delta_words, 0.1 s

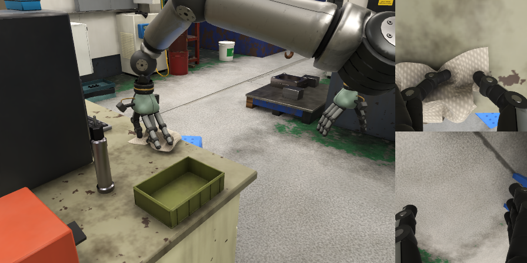R 506 438 936, 0 100 0, -100 0 -7, 126, tips 0 -75 145, 23 74 147, 0 74 147, -23 74 147. L -170 427 853, -6 100 -5, -70 0 71, 31, tips 0 26 145, 23 -101 131, 0 -22 146, -23 -101 131. Camera 1145, 0 43 90, 100 0 0

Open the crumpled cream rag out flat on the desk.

R right 0 tipaway 0 L right 17 down 3 away 14 tipaway 1 ccw 4 tipright 1 open 5t500500500i500498498m500495502r500498498
